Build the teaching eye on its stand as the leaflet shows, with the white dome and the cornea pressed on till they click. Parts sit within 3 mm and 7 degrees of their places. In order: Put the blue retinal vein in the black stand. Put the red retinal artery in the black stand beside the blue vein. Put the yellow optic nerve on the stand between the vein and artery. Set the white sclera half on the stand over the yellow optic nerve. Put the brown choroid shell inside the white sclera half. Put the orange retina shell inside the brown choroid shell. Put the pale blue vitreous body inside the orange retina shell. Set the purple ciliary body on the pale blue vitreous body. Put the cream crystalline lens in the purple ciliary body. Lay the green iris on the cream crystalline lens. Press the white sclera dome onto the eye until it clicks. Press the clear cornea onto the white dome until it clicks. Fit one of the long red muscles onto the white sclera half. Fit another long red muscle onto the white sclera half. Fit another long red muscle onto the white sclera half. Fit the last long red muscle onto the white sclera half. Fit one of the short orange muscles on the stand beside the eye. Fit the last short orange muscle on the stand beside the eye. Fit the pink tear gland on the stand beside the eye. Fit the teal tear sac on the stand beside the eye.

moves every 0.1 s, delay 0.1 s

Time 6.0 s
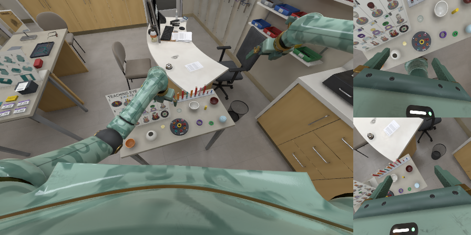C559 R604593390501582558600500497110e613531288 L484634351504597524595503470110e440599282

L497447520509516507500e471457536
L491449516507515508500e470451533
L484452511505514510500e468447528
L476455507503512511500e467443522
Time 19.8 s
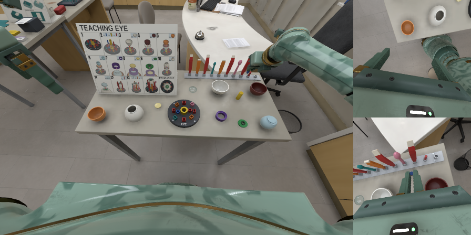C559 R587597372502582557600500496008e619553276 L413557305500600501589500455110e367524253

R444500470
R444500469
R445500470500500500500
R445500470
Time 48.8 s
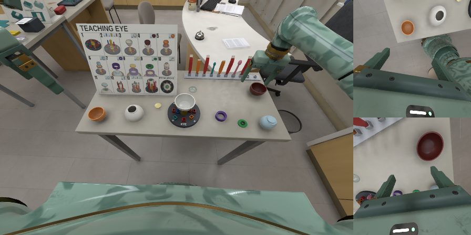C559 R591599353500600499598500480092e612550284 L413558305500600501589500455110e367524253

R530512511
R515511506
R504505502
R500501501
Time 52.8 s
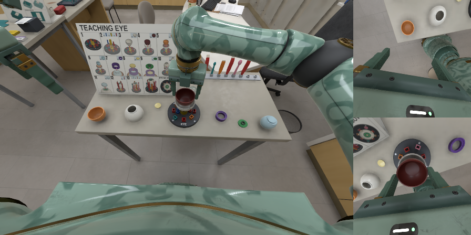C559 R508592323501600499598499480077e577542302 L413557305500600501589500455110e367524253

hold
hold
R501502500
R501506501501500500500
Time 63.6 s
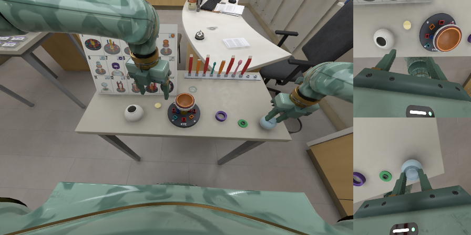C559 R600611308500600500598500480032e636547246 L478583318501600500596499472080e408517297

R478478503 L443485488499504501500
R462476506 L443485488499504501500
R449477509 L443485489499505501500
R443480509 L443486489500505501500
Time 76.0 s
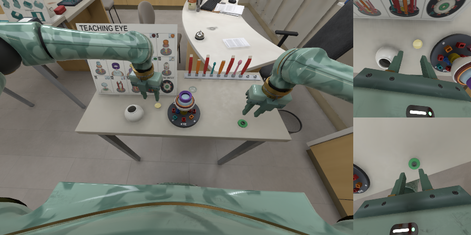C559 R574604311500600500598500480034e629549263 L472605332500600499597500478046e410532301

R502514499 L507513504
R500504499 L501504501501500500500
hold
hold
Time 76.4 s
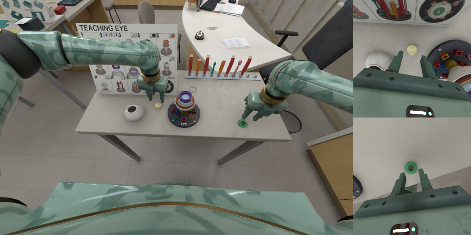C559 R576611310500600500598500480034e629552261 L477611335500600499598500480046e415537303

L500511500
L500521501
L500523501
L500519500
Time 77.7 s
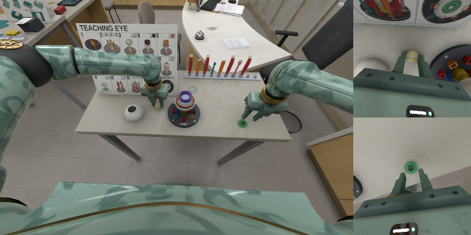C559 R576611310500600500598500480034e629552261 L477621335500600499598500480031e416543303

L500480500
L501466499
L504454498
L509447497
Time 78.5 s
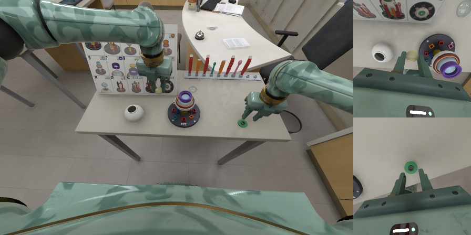C559 R576611310501600500598499480034e629552261 L484590333500600500598500479031e419524303

L546484484
L545493484
L538499486
L524505491
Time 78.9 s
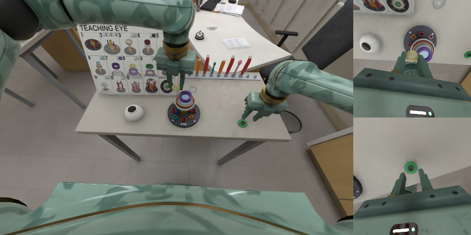C559 R576611310501600500598499480034e629552261 L500582327500600500598500479031e434517304

L511509496
L503507498
hold
hold
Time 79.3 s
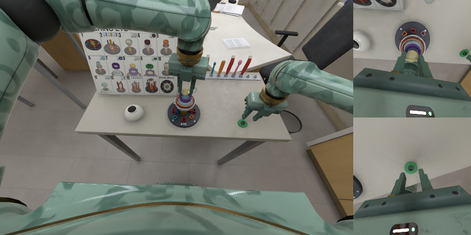C559 R576611310500600500598500480034e629552261 L509585324500600499598500479031e440519305

hold
hold
L500503500
L500506499
L500508499
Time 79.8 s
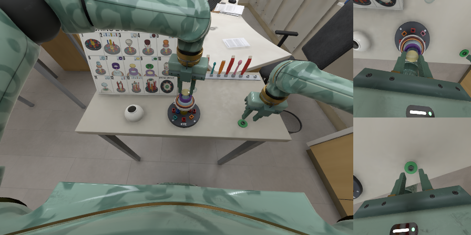C559 R576611310500600500598500480034e629552261 L509586324500600499598500479031e440519305

L500508499
L500505499
hold
hold
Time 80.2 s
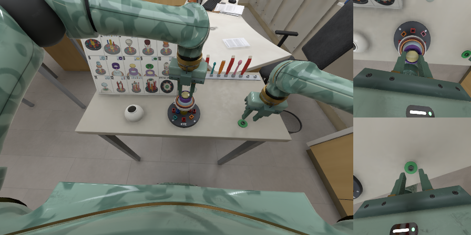C559 R576611310500600500598500480034e629552261 L509589324500600499598500479031e440521305

hold
hold
L500500500500500500511
hold
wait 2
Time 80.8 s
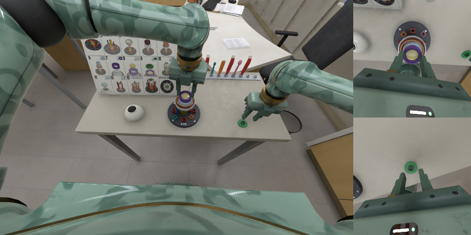C559 R576611310500600500598500480034e629552261 L509589324500600499598500479042e440521305

R499505500 L499495499
R497516500 L498488499
R496523499 L490484498
R498523499 L476483495500502500500
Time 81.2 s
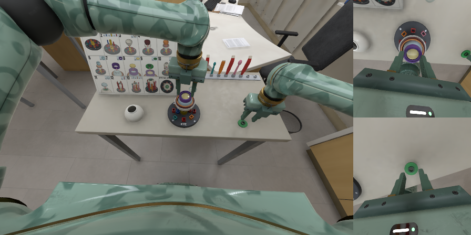C559 R576614310500600500598500480034e629553261 L509587324500600499598500479042e440520305

R499516499 L461484492500503500500
R499507499 L450486490500504500500
R500501499500500500481 L444488488500504500500
L443490488499504500500
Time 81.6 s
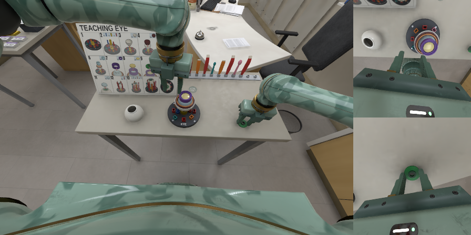C559 R575621310500600500598500480034e628557261 L494580321500600500597500476042e424515302

R500494500 L443490488499505501500
R498486500 L443490488499505501500
R491476501 L442490488499504501500
R479467504500500500496 L442489488499504500500
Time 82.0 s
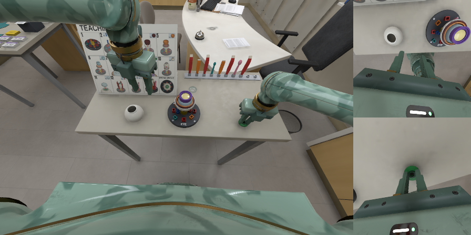C559 R575619310500600500598500480018e628555261 L469576316501600500595499469042e401514292

R467465507 L443490489499505500500
R457468509 L443490489499505501500
R452471510 L443490489500504501500
R450473510 L443490488500504501500
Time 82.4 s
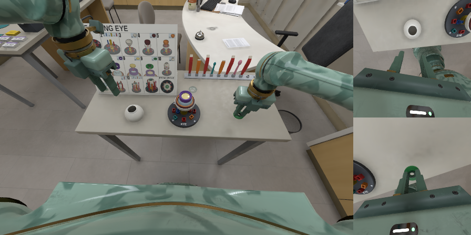C559 R562605313501600500598499480018e622551273 L445571311501600500593499463042e381517276

R449473510 L444491488499504501500
R449473510e462485533 L447493489499504501500
R450473510e460484530 L457499492499504501500
R450473509e459481526 L472505495
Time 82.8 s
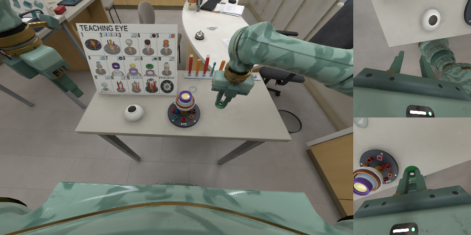C559 R540593317501600500598499480018e606544289 L421568306501600500590499457042e369524257

R451474510e458480522 L486507497500501501500
R452475510e456481518 L495503498
R458484508
R468496506
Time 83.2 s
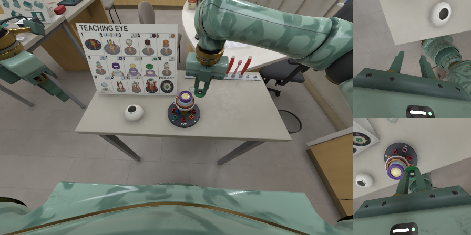C559 R519582322501600499598499480018e587535299 L413570305500600500589500455042e366528251

R480508505 L500500500
R490515503
R496514500
R500508499
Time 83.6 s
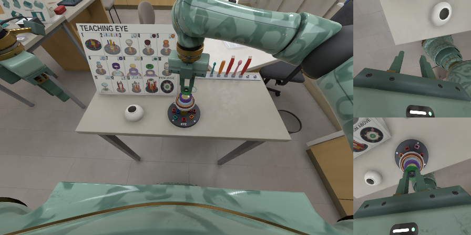C559 R509584324501600500598499480018e577536302 L413570305500600500589500455042e366528251

hold
hold
hold
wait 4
R501502499
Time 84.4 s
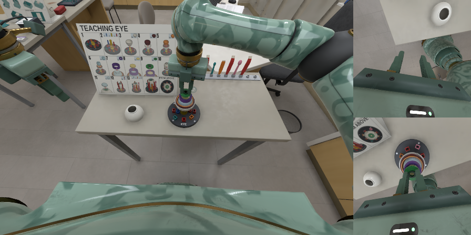C559 R508586324501600500598499480018e577537302 L413570305500600500589500455042e366528252

R502506499500500501500
R502508499
R501509500
hold
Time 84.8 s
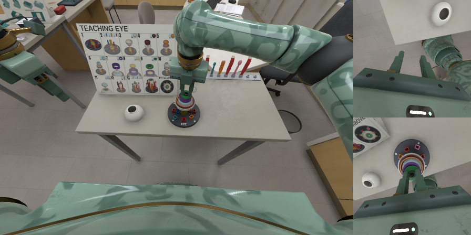C559 R509589324500600500598500480018e578539301 L413570305500600500589500455042e366528251

hold
hold
R500500499500500500512
hold
hold
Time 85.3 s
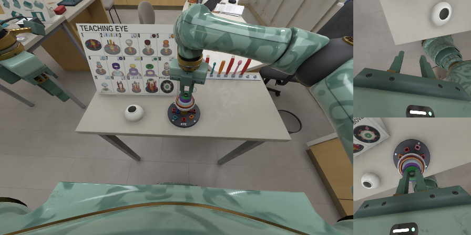C559 R509590324500600500598500480029e578540301 L413570305500600500589500455042e366528252

hold
R500499500 L501499500
R502493499 L503495501
R506486498501498500500 L506494502500499500500
R520482494500496500500e517492496 L516503507500496500500
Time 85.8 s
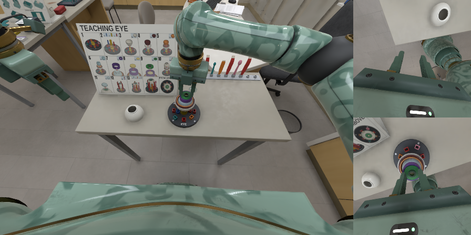C559 R510588323500600500598500480030e578539301 L414569305500600500589500455042e367527252

R535482490500493500500 L527516512500494500500
R547485487500490500500 L537529516500493500500
R554486484500489500500 L542536518500492500540
R556487483499489499500e549498474 L543539518500492500540
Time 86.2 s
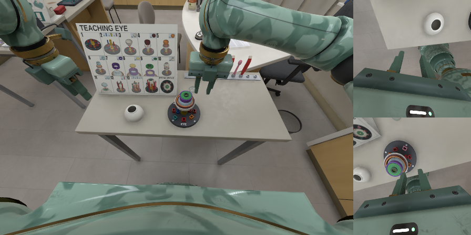C559 R523582320500600501600500490030e591536297 L424575310500600499593500462042e371525262

R557488483499489499500e547500470 L543539519501492500540
R557489483499488499500e547501465 L541540518501491499500
R557488483499488499500 L538539516501492499500
R557488482499488499500 L527532511501495499500
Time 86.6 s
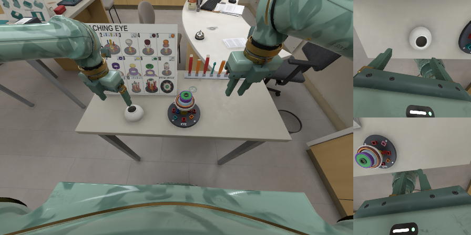C559 R550576312500600500600500510030e612536284 L444595319500600499597500476099e382527280

R557488482500488499500 L515524507501497499500
R557488482500489499500 L506513503
R556488483499489499500 L502504500
R554490484499489499500
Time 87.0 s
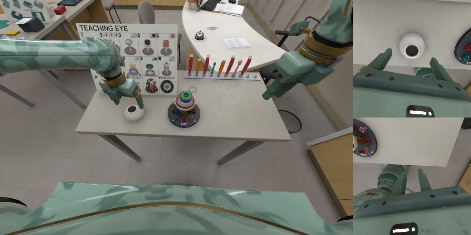C559 R574571305500600501596500527030e629535265 L451603322500600499598499480099e389532288

R550493485499490499500
R536500489500493499500
R521506493500496499500
R509505497
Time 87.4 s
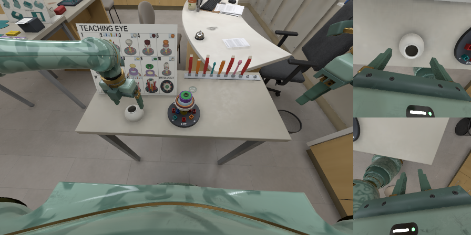C559 R592569300500600501592500539030e636535248 L451603322501600499598499480099e389532288

R503502499
hold
hold
L500510500500500501500
L499521500501500501500
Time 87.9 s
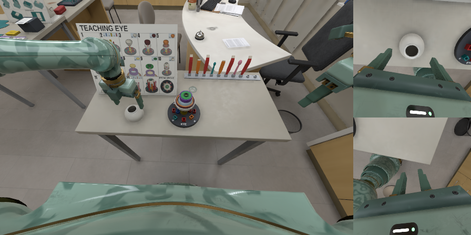C559 R594570300501600500592499539030e637536245 L451603322501600499598499480099e389532287

L499530500
R500499500500499500500 L500534500
L500530499
L500521499
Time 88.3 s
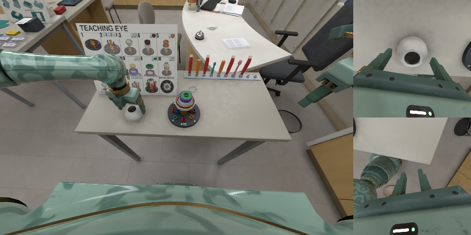C559 R594570300501600500592499540030e637536245 L451615322500600500598500480099e390539289

L500510500
L500503500500500500460
L500500499500500500460
L500499499500500500460
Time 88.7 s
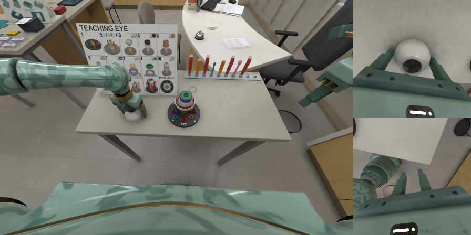C559 R594570300501600500592499540030e637536245 L450621322500600500598500480085e391542289

L500499500500500500490
L500498500500500500490
L500489500500500500490
L501478500
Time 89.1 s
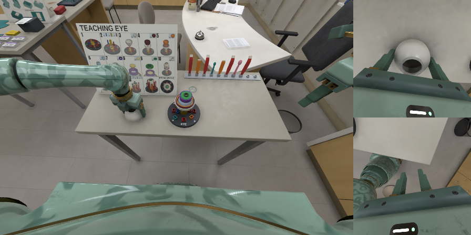C559 R594570300501600500592499540030e637536245 L450621322500600500598500480085e391542289

L507463500
L514451500
L524449500
L534453500
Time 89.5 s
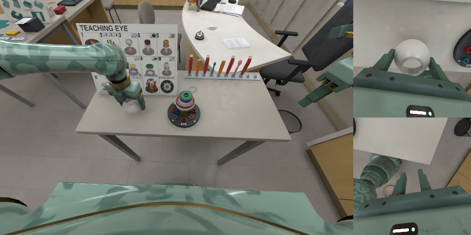C559 R594570300501600500592499540030e637536245 L455603323500600500598500480085e391534290

L544460501
L550467501
L555475501
L557480501
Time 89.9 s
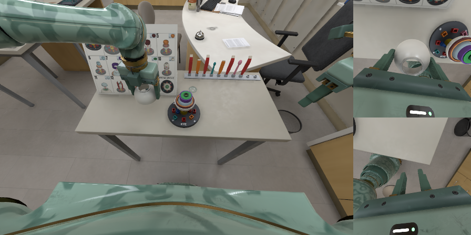C559 R594570300501600500592499540030e637536245 L474587323499600500598501480085e405522297

L557482501
L556483502
L551491501
L542501501
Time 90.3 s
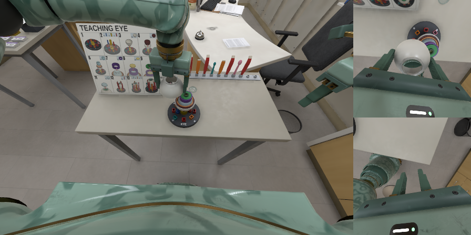C559 R594570300501600500592499540030e637536245 L496581324499600499598501479085e428516303

L526515501
L513526500
L504529500
L501524500
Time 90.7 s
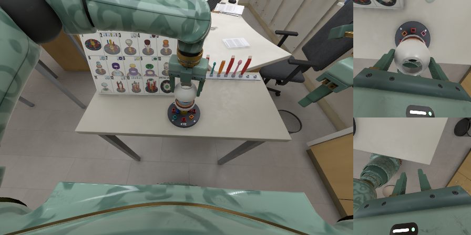C559 R594570300501600500592499540030e637536246 L509586324499600499598501480085e440519305

L499514500500500499500
hold
hold
hold
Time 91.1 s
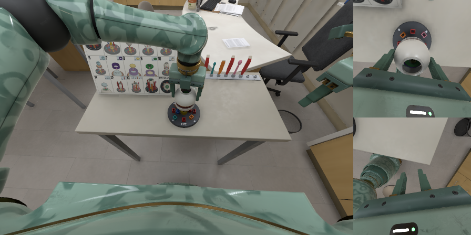C559 R594570300501600500592499540030e637536245 L509593324500600499598499480085e440524306

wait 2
L500503500501500500500
L500506500
L500508499
L500508499
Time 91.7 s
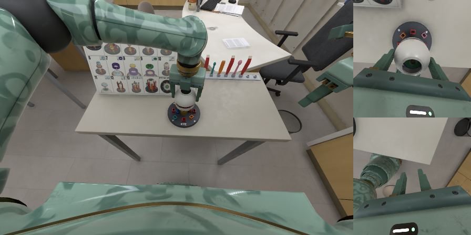C559 R594570300501600500592499540030e637536245 L509594324500600500598500480085e440524306

hold
L500501500
hold
hold
